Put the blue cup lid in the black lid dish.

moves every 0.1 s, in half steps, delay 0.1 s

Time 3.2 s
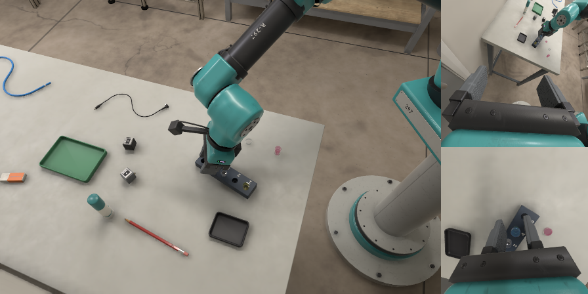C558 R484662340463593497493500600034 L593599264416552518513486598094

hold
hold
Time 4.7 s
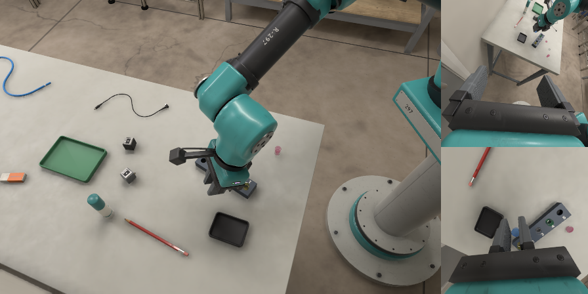C558 R490652315466593487463500593017 L593599264417552518513487598094

R520524420498474500500
R517532440498478500500
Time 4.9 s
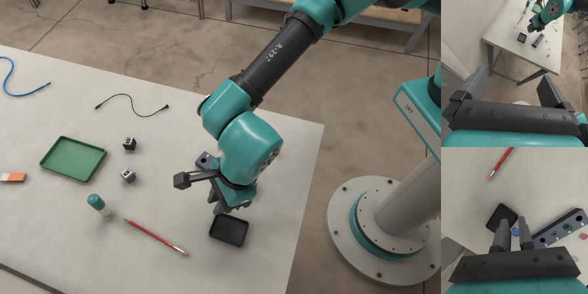C558 R492655306468593483454500589017 L593599264417552518513487598094

R511536461500480502500
R506532479500486502500
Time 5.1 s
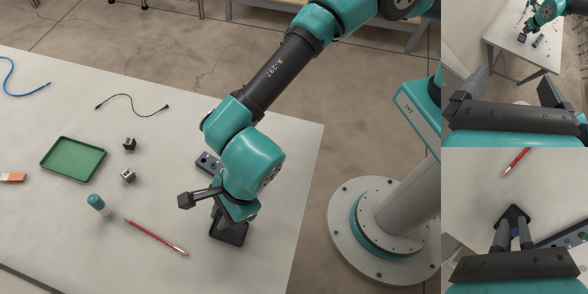C558 R493658302469593481448500586017 L593599264417552518513487598094

R501520492
R500506498500498500500
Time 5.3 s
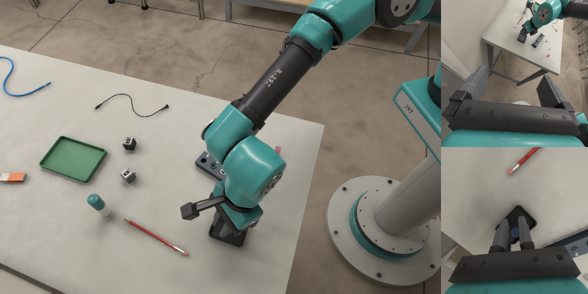C558 R494661301469593480445500583017 L593599264416552518513486598094

hold
hold
R502516502
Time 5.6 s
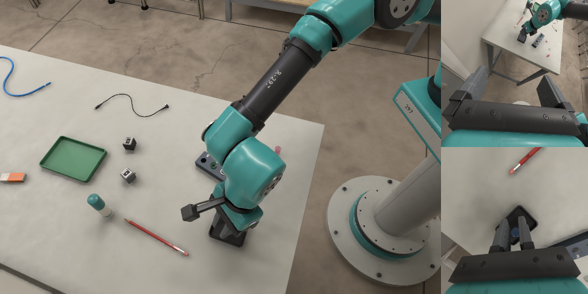C558 R494661300469593480444500583017 L593599264416552518513486598094

R504532503
R504530503
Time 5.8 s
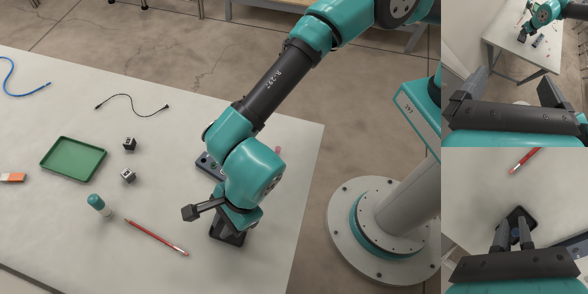C558 R494663301469593480444500583017 L593599264416552518513486598094

R502518500
hold
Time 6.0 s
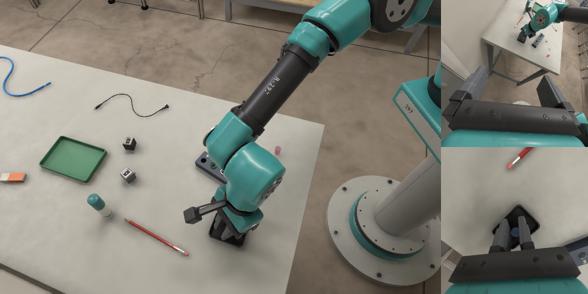C558 R494666301469593480444500583017 L593599264416552518513486598094

hold
hold
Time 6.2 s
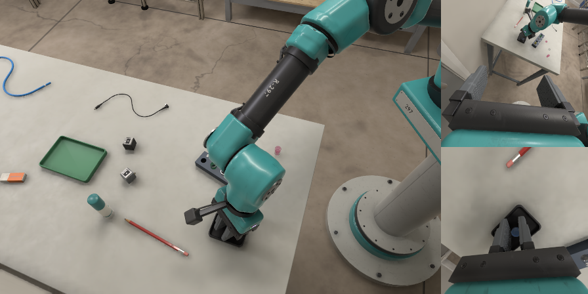C558 R494667301469593480444500583017 L593599264416552518513486598094

hold
R500500500500500500510
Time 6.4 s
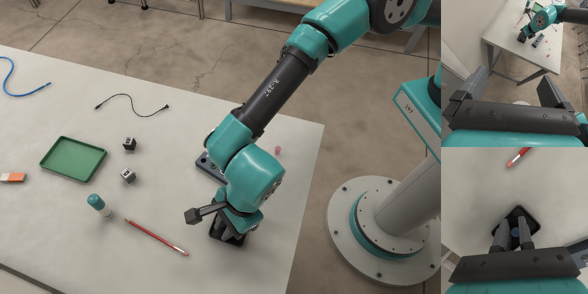C558 R494667301469593480444500583017 L593599264416552518513486598094

R500500500500500500508
hold
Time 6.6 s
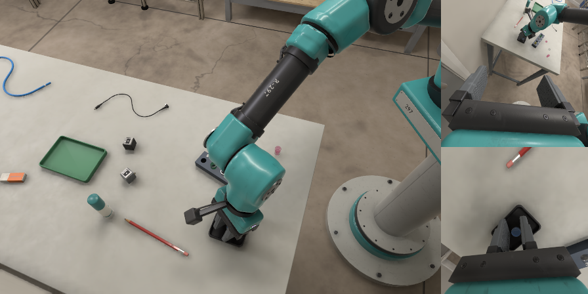C558 R494667301469593480444500583027 L593599264416552518513486598094

hold
R500496500
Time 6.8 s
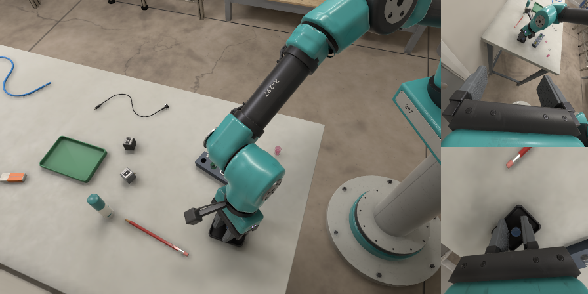C558 R494667301469593480444500583025 L593599264416552518513486598094

R502476502
R506452503
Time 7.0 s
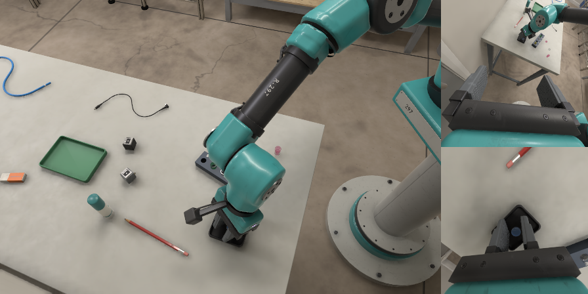C558 R494666301469593480444500583025 L593599264416552518513486598094

R515426509
R523410516
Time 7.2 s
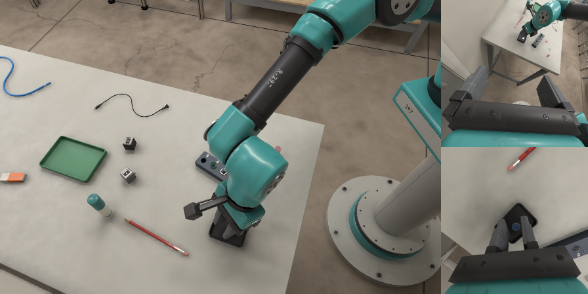C558 R495660301469593480444500583025 L593599264416552518513486598094

R534410526
R538430527
